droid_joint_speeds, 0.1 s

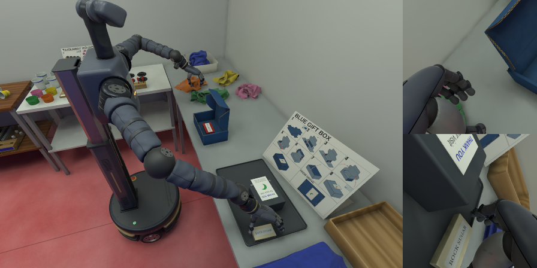R joints 67 69 -105 61 52 -19 27, 542 -663 40, -2 -41 -91, 100 -6 0, 96, tips 15 -12 123, 21 105 124, 4 106 126, -13 107 122, -28 102 104. L joints 79 75 -89 124 55 -47 42, 499 257 220, 9 -5 -99, -94 34 -10, 45, tips 15 -17 124, 21 -77 126, 4 -77 126, -12 -78 122, -27 -80 109. Torso joints 742. Base. Camera 216 -945 867, 19 73 -66, 96 -27 -2

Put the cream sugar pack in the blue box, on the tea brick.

[-0.12, -0.10, 0.02, -0.15, -0.06, 0.09, 0.09, 0.12, 0.000, 0.000, 0.000, 0.000, -0.080, 0.000, 0.000, -0.080, 0.000, 0.000, -0.080, 0.000, 0.000, -0.009, 0.010, 0.00, 0.00, 0.00, 0.00, 0.00, 0.00, 0.00, 0.53, 0.000, 0.000, 0.000, 0.000, 0.000, 0.000, 0.000, 0.000, 0.000, 0.000, 0.000, 0.000, 0.000, 0.000, 0.000, 0.000, 0.000, 0.000, 0.00]
